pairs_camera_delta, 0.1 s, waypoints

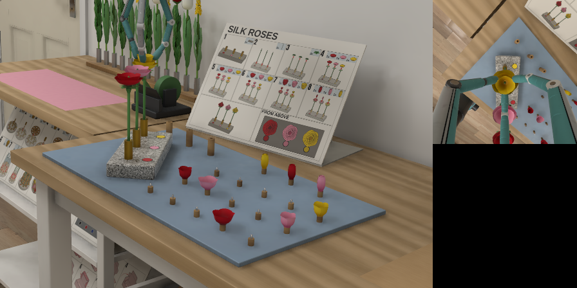R -160 -199 1579, -4 95 30, 83 20 -53, 32, tips 0 -21 200, 20 11 200, -20 11 200. Base. Camera 515, 5 -95 -30

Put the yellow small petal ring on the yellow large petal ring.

position x=-1 y=+1 z=+0 grip=+1 thumb thumb_x=+0 thumb_y=-1 thumb_z=+0 index index_x=+1 index_y=+0 index_z=+0 middle middle_x=-1 middle_y=+0 middle_z=+0 | base forward=+0 left=+0 turn_left=+0.0
